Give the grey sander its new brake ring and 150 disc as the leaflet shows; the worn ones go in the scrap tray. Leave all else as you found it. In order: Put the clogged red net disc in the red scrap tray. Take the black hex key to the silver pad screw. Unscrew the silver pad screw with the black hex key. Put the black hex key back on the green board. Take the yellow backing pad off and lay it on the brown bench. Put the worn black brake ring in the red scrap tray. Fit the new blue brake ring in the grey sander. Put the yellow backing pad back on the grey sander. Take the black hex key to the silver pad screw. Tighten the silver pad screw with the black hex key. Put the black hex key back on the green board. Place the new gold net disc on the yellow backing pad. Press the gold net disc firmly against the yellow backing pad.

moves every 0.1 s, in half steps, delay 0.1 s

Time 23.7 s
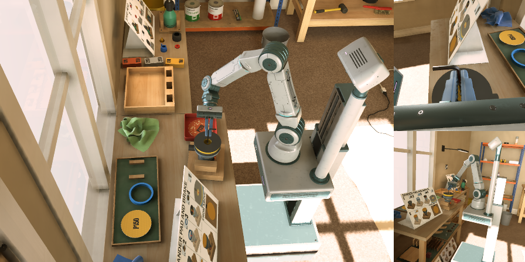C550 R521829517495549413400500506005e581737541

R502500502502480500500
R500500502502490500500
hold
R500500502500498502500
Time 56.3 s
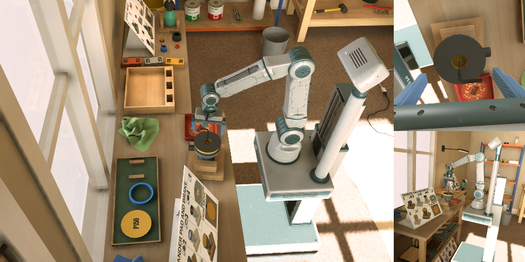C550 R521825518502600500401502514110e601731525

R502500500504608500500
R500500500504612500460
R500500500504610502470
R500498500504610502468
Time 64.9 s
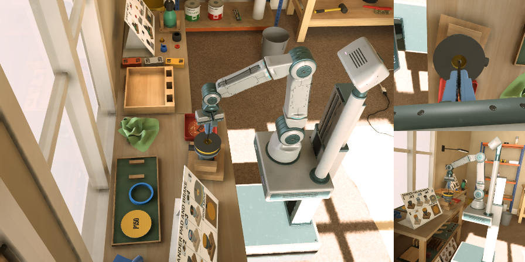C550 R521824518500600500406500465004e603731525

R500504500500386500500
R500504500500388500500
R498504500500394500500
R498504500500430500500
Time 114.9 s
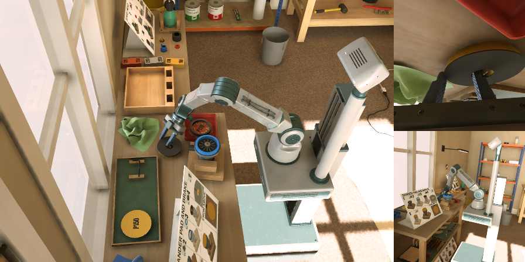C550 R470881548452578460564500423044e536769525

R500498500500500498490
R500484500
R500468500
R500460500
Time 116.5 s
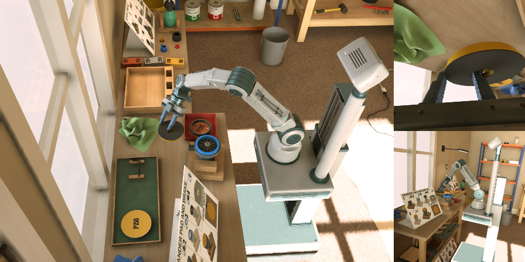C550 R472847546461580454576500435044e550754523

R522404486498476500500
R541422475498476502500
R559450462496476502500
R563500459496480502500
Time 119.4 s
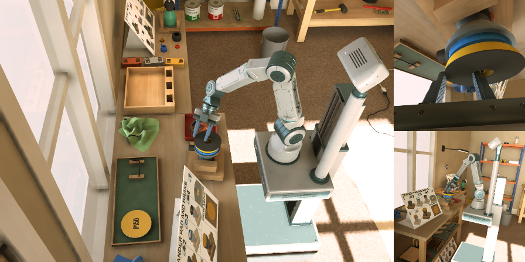C550 R512841522472578444590501457044e585735523

R500504500
R500502500
hold
hold
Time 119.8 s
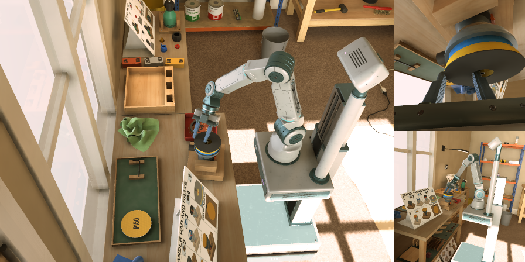C550 R512842522473578444590500457044e584735523

hold
R500500500500500500514
R500500500500500500503
hold
R506500497500498500495
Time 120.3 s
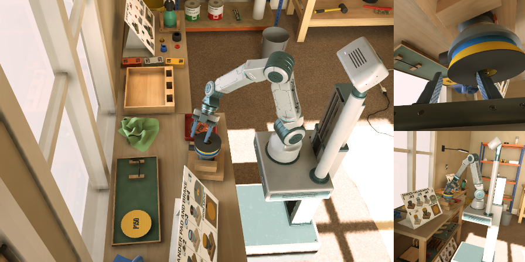C550 R511842523472578444590501456056e584735523

R498494502
R502484500
R502462498
R502438500
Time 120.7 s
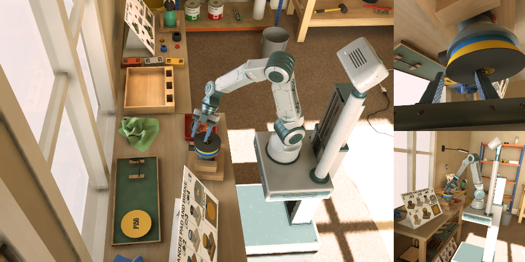C550 R512841522472578444590501457051e585735523

R502440500
R500468500
hold
R498500500
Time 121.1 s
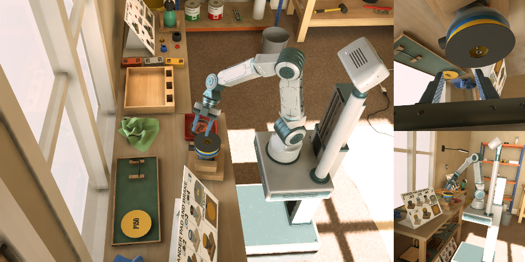C550 R512831522472578444590501457051e593733526

hold
R488488499500498500540
R464472498502494498540
R436476495506488499540e445516471
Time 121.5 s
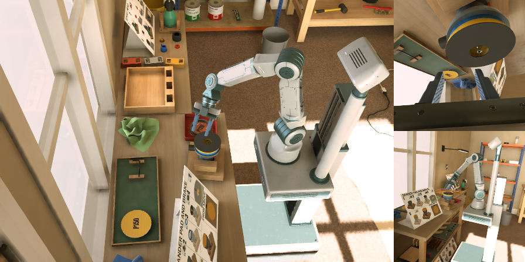C550 R511830522473578444590501457051e593733525

R414504492508484499540
R401534489508480499540
R398546490508480499534
R402548491508480499500
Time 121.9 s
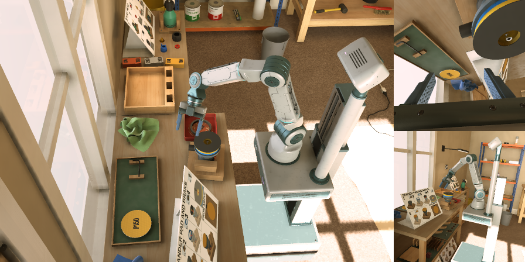C550 R498829521479581445594501465081e576738519

R402548491506480501500
R402550491506480501500
R402550493506480499500
R404550491506480499500
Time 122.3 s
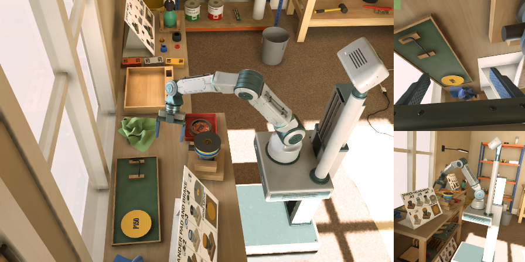C550 R476840518489584447598501482100e554752515

R404554491504480500500
R406556491504480500500
R406558493504480500500
R418568493504482500500
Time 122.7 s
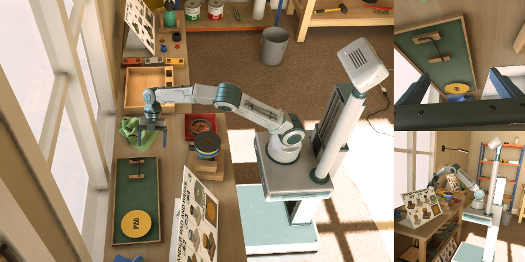C550 R457851516498586448600500496100e536770517

R438584495502486500500e441612519
R462572496502490500500
R482540498
hold
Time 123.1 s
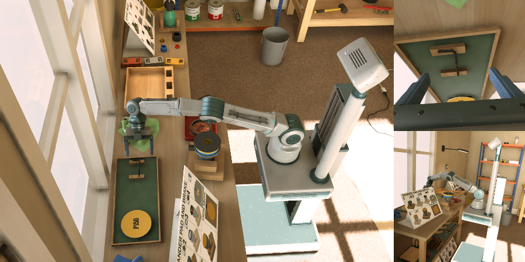C550 R444867515504587450600499508100e524792521

hold
hold
R500526486500502500460
R501548472500506500460
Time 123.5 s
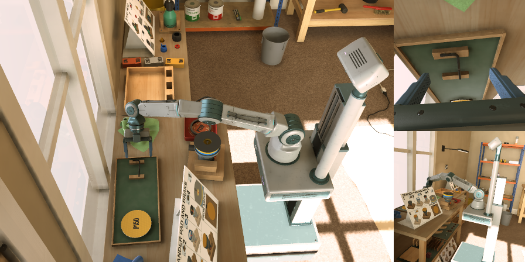C550 R443868515504587450600500508100e523793521

R502554468500504500460
R501538476500502500460
R500530484500500500462
R500528486
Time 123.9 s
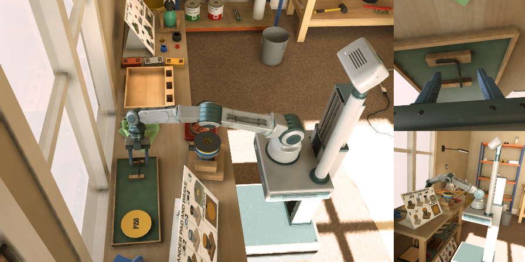C550 R444876510503587450600500506060e523796518

R501518490
hold
hold
R500500500500500500478
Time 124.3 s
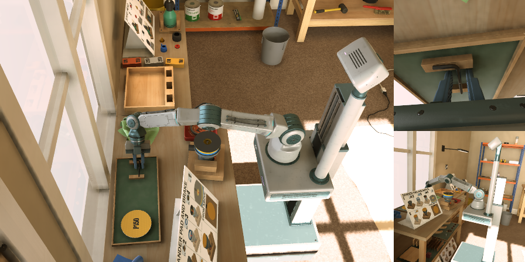C550 R444880508503587450600500506022e522798517

hold
hold
hold
R500494500
R500466500
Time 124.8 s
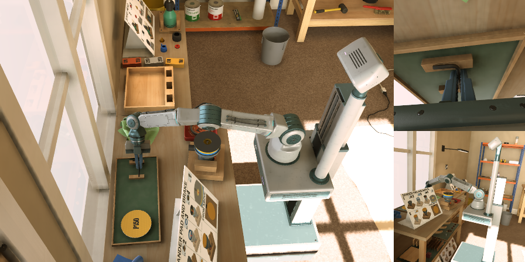C550 R444880508503587450600500506005e522798517

R500438500
R500448500
R500478500
hold
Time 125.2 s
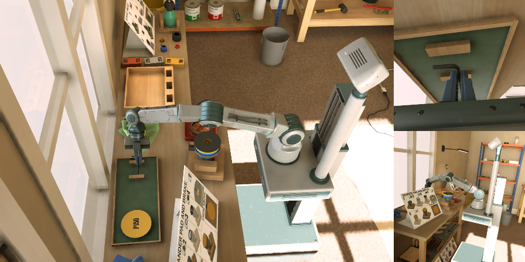C550 R444872508503587450600500505005e524793517

hold
R510460501498492502500
R516422500496480504500
R520402502496470504500
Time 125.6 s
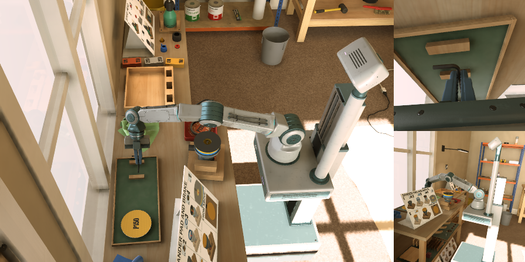C550 R444871508503587450600500506005e524792517

R520414502494464501500e503490512
R520420502492462501500e498498516
R522420501490460503500
R526420503490460503500
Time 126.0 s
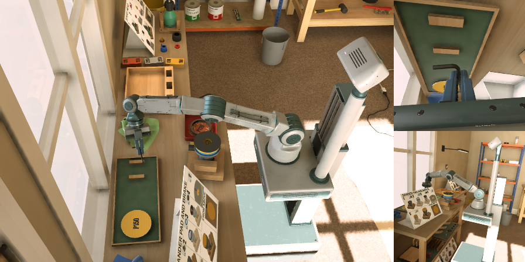C550 R448851508514585448595503530005e526788520

R528420503488460503500
R534424504486462502500
R542428503486462502500
R552434504484462502500
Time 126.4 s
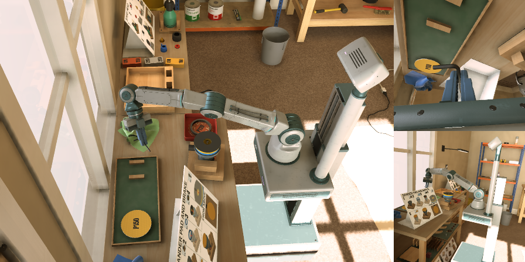C550 R454835509526581447583509555005e526787525

R562442505484462502500
R569452510482464502500
R571464510481462504500e534442502
R548480505473446523500
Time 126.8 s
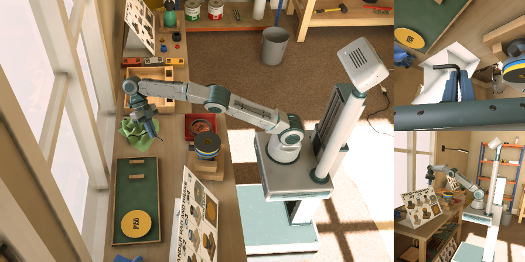C550 R464824510537576447568517571005e530778525

R520494502463430542500
R502502500456422553500
R500502500453422555500
R500500500453422557500
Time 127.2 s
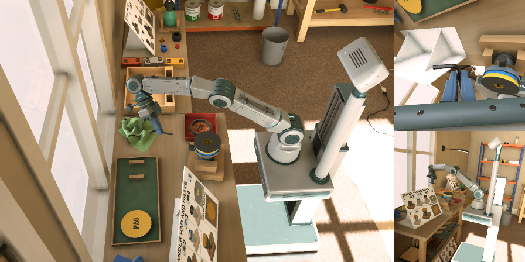C550 R471820511543573447522549585005e533773527

R500500500453422557500
R500500500455420557500
R500500500455420557500
R500500500453422557500
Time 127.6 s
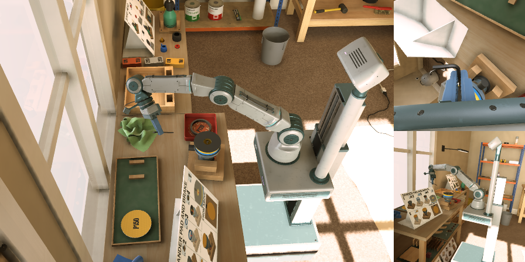C550 R471821511543573447456569558005e534772531

R500500500453422557500
R500500500453422557500
R506498501456424553500
R534494504464438536500e517476508
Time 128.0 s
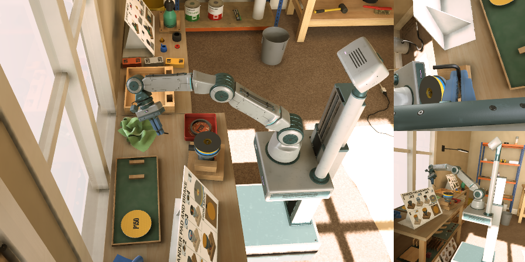C550 R472820511543573447414551500005e534772534

R563488509472454517500e534456506
R583488510475464505500e543448509
R585492514478466501500e541454513
R585498514478468501500e541458513
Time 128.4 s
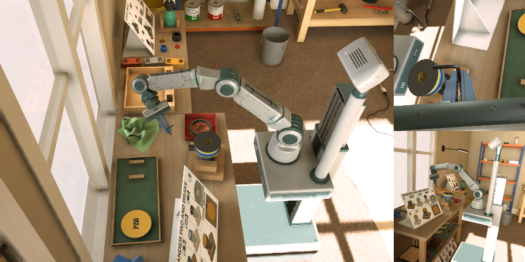C550 R482819512550569447414530459005e540765536

R585498512476468501500e539462513
R585500512474468501500e537466512
R583500514473468503500
R583506514473470503500
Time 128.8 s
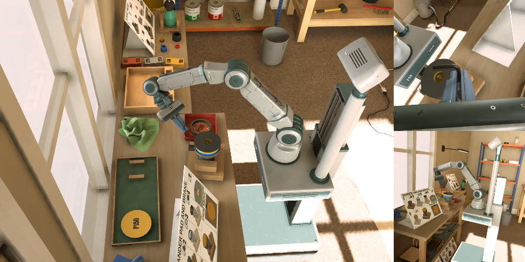C550 R499818515560560448426520436005e548757539

R585512514472472501500
R583528514476476501500
R577538513480482502500
R549530508488490501500
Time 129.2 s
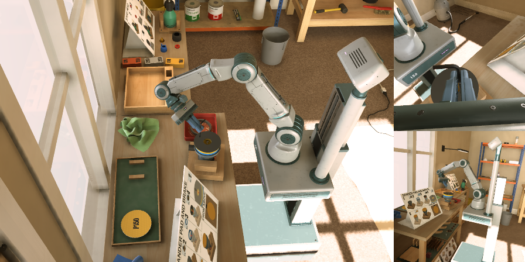C550 R516821517569552450439504421005e555751542

R520512504496496500500
hold
hold
R502506496
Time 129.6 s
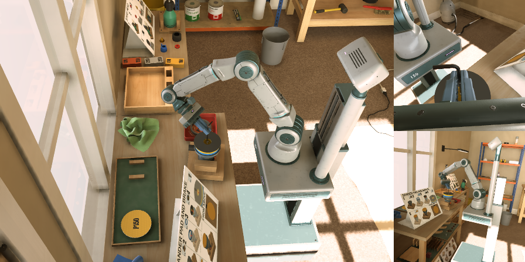C550 R523825518571550451443500418005e557750543

R505512494
R505512494
hold
R500502500
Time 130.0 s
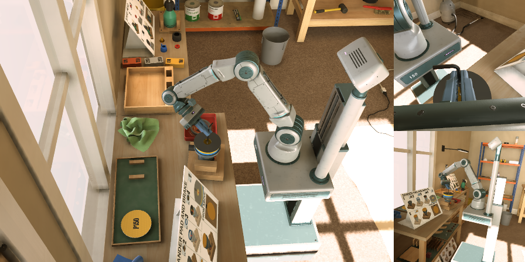C550 R523827517571550451443500418005e557750543

hold
hold
R500506500
R500510500
R500510500
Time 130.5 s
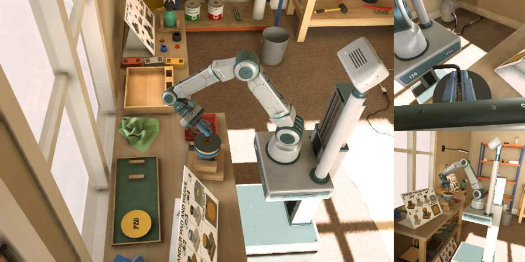C550 R523827517571550451443500418005e557751543

R500508500
hold
hold
R500502498
R500498498500502500500
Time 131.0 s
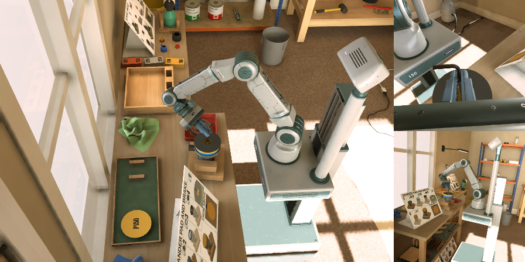C550 R523828518571550451443500418005e556751543

R498496498500516502500
R498498496500528502500
R498504498500524500500
R498510498
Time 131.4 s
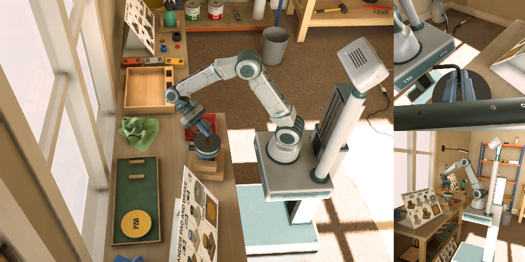C550 R523828517564550442433500425005e558750544

R498510500500502500500
hold
hold
R500504500
R500500500
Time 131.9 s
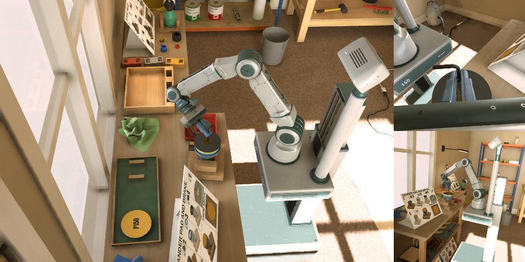C550 R523828517564549441432500427005e559749545

R500498500
hold
R500504502
R500510502
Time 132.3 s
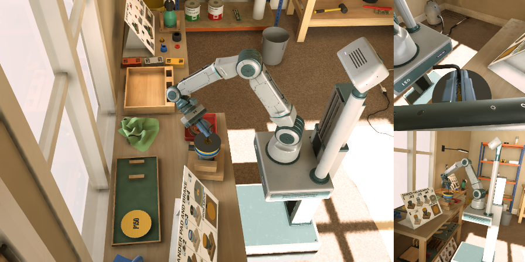C550 R523828517563550441432500427005e559749544

hold
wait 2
R500504500
R500500500
R500498500
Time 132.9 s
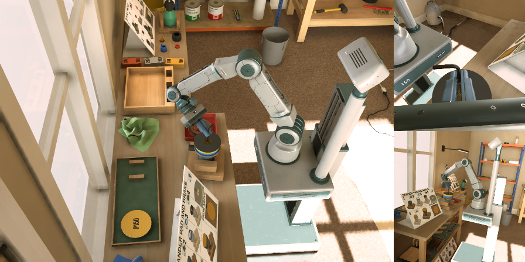C550 R523828517564549441432500427005e559749545

hold
R500504502
R500510502
hold
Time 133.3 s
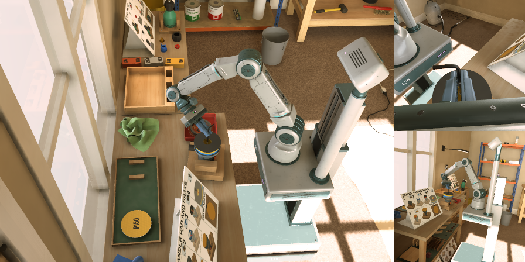C550 R523828517563550441432500427005e559749545

R498508500
hold
hold
R500502500
R500498500502502502500
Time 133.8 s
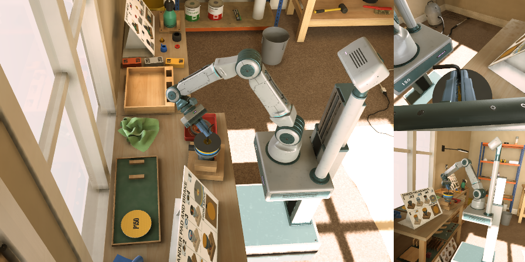C550 R523828518564549441432500427005e559750545

R498496498502516502500
R496498498500530500500
R498504500498524500500
R498510500500510500500
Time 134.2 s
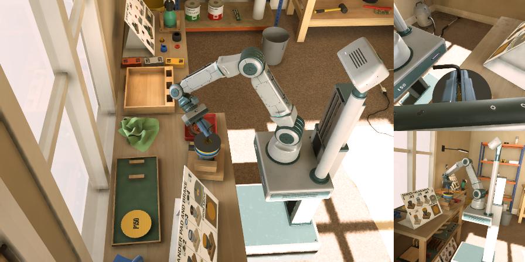C550 R523828517555550433423500436005e562748545

hold
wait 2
R500502500
R500498500500502502500
R498496498500516502500
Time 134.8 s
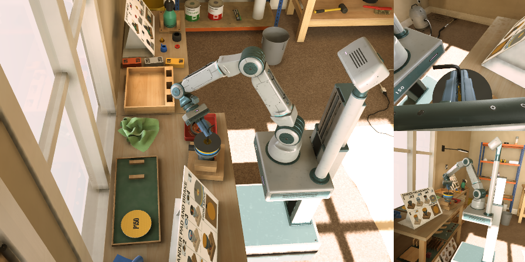C550 R523828517555550432422501437005e562747546

R496498498500528502500
R498504498500524500500
R500510500
hold
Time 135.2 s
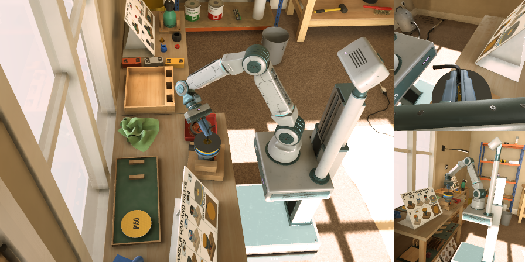C550 R522828517544550425414500449005e566745546

R500510500502500500500
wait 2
R500504500
R500500500
R500498500
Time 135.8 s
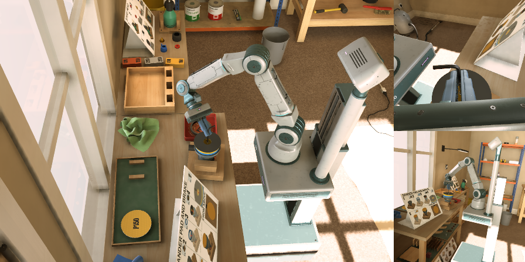C550 R522828517543549425413500450005e566745546

hold
R500504500
R500510500
hold
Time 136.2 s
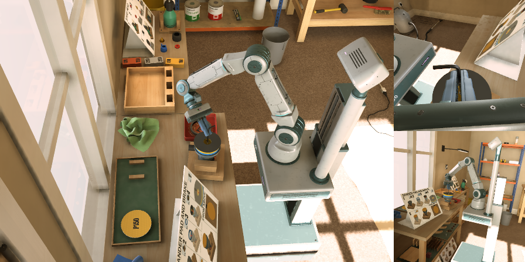C550 R522828517543550425414500450005e566745546

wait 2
R500504500
R498500500502502500500
R498498498502516500500
R496500496500528500500
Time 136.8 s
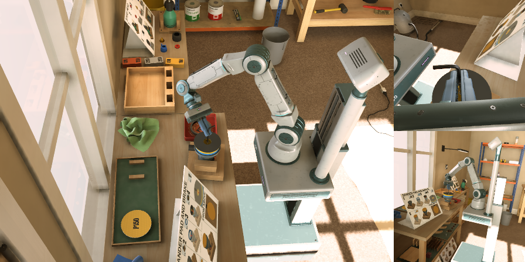C550 R522828517544550425414500450005e566745546

R500504498500524500500
R500508500
R500510500
hold
